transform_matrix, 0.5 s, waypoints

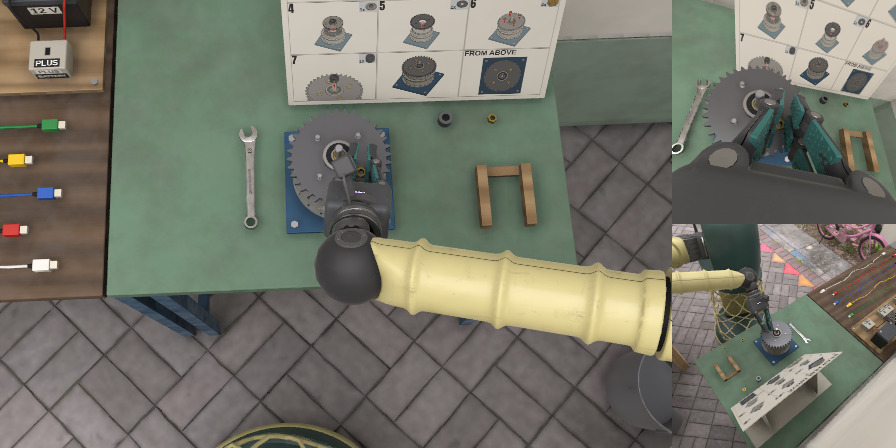R 649 53 149, 75 17 -64, 22 -97 0, 12. Camera 310 -22 1115, 25 8 -97, 31 -95 0
matrix: 0.627 0.223 0.746 0.649 0.146 -0.975 0.169 0.053 0.765 0.003 -0.644 0.149; gripper: 0.012

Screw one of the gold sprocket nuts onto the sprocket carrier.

matrix: 0.627 0.224 0.746 0.649 0.145 -0.975 0.170 0.054 0.765 0.001 -0.643 0.148; gripper: 0.027
